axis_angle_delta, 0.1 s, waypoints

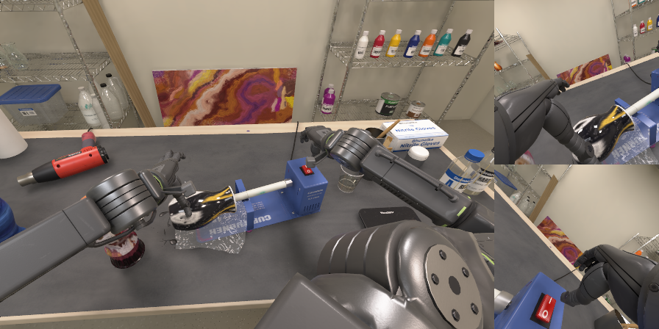R 334 -579 184, 31 -26 -91, 75 -52 41, 51, tips 13 9 105, 18 71 105, 3 72 105, -10 74 102, -23 75 92. L 447 -248 219, 0 -44 -90, -81 53 -26, 81, tips 13 31 89, 18 -110 89, 3 -111 91, -11 -111 87, -26 -104 71. Camera 108 -65 607, 49 -56 -67, -75 -66 0

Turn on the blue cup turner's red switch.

right position: 0.1 0.0 0.0; rotation: -0.03 -0.89 0.45 0.3; gripper: 5.5; thumb: 0.0 -0.3 0.0; index: 0.0 0.2 0.0; middle: 0.0 0.1 0.0; ring: 0.0 0.0 0.0
left position: 0.1 0.1 -0.1; rotation: -0.43 0.87 0.25 0.3; gripper: 8.0; thumb: 0.0 0.0 -0.1; index: 0.0 0.0 -0.1; middle: 0.0 0.0 0.0; ring: 0.0 0.0 0.0; little: 0.0 -0.1 -0.1
